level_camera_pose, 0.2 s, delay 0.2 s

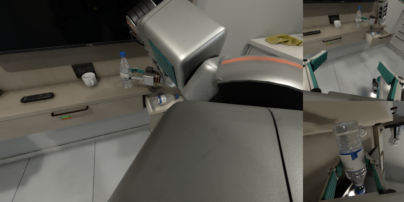R -148 384 646, -96 0 27, -27 0 -96, 61. L -316 269 11, 17 47 87, 96 13 -25, 144. Camera 1242, 0 69 72, 100 0 0
R463596412404500527473500404061 L421567253517547587596513475144

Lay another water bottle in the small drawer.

R464593411404501526474500404051
